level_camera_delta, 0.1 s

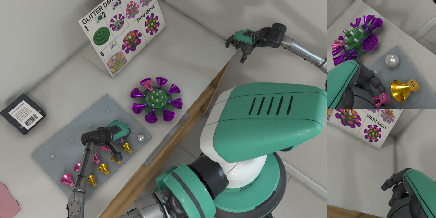R 362 905 714, 1 100 0, -59 1 81, 52, tips 15 1 125, 15 92 126, 6 43 74, -10 40 66, -22 39 59. L -86 1113 400, -1 100 0, -69 0 -72, 11, tips 15 -28 125, 15 -66 126, 6 -43 74, -10 -40 66, -22 -39 60. Camera 1938, 7 89 44, 100 -8 0

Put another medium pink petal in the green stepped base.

R500500500t501500499i500500500m500500500r500500501l500500500 L500500500500500500491t500494500i500507500m500500500r500500499l500500500
